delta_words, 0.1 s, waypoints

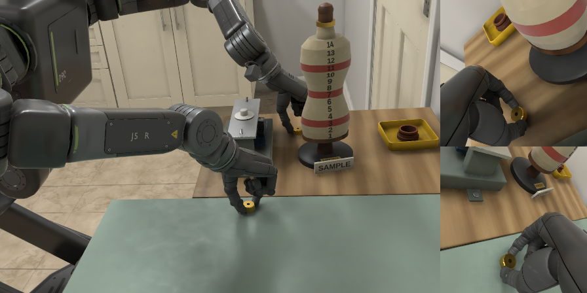R 0 503 699, 0 100 0, 79 0 62, 8, tips 15 30 124, 16 63 125, 7 44 69, -10 40 61, -21 40 55. L 125 502 974, 0 100 1, -99 0 11, 7, tips 15 -32 124, 15 -64 125, 6 -44 69, -9 -40 61, -20 -40 55. Base. Camera 518, -5 48 88, 99 10 0

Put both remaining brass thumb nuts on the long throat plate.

R up 37 away 27 ccw 6 close 8t501512496i501490497m500500497r500500497l500501497 L left 22 up 49 away 4 tipaway 0 close 7t501489496i501510497m500500497r499500496l500499497 B500500500
